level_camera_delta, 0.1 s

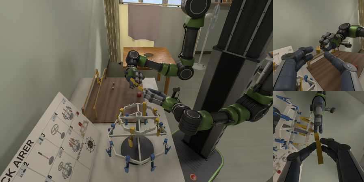R 14 416 648, 26 -13 -96, 41 -88 23, 5, tips 0 -10 145, 12 12 146, -12 11 147. L 70 422 583, -81 -14 57, 50 33 80, 28, tips 0 23 145, 12 -22 147, -12 -21 147. Base. Camera 662, 2 58 81, 100 -3 0

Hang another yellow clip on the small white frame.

R500500500500500500495t500504499i500496499m500495498 L487507504510506513501t500499500i500499500m500500500 B500500500
